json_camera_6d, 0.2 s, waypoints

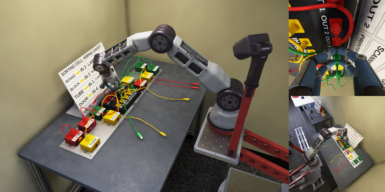R -183 -59 1506, 21 48 85, -91 -24 35, 4, tips 18 -10 147, 18 10 147, -18 12 147, -18 -12 147. Base. Camera 930, -2 -80 -60
{"arm": {"position": [-0.183, -0.059, 1.506], "rotation": [-0.370, 0.846, -0.383, -0.905, -0.236, 0.354], "gripper": 0.004, "thumb": [0.018, -0.010, 0.147], "index": [0.018, 0.010, 0.147], "middle": [-0.018, 0.012, 0.147], "ring": [-0.018, -0.012, 0.147]}, "base": [0.000, 0.000, 0.000]}

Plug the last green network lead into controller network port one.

{"arm": {"position": [-0.183, -0.054, 1.510], "rotation": [-0.371, 0.846, -0.382, -0.905, -0.238, 0.353], "gripper": 0.005, "thumb": [0.018, -0.010, 0.147], "index": [0.018, 0.010, 0.147], "middle": [-0.018, -0.014, 0.134], "ring": [-0.018, 0.013, 0.134]}, "base": [0.000, 0.000, 0.000]}
